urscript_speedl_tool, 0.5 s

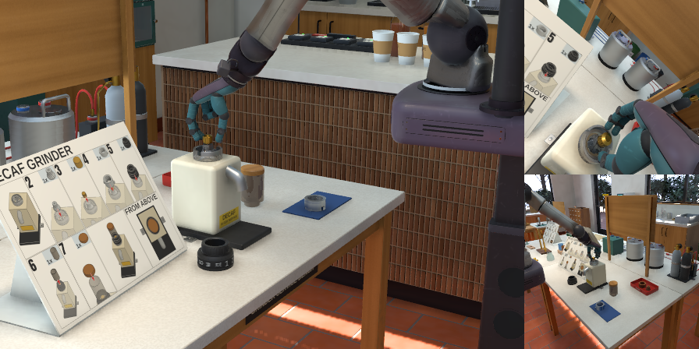R -114 456 1733, 0 100 0, -90 0 43, 33, tips 15 21 124, 24 70 125, 6 69 126, -10 40 58, -21 39 53. Base. Camera 675, 0 30 95, 100 -1 0

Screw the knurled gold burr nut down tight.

speedl(in_tool([0.009, -0.004, 0.001, 0.00, 0.00, -0.51]), a=5)
rq_move(178)
set_thumb([0.000, 0.006, 0.000])
set_index([-0.001, -0.005, -0.001])
set_middle([0.000, -0.002, 0.000])
set_ring([0.000, 0.002, 0.008])
set_little([-0.001, 0.000, 0.005])
set_base([0.000, 0.000, 0.002])
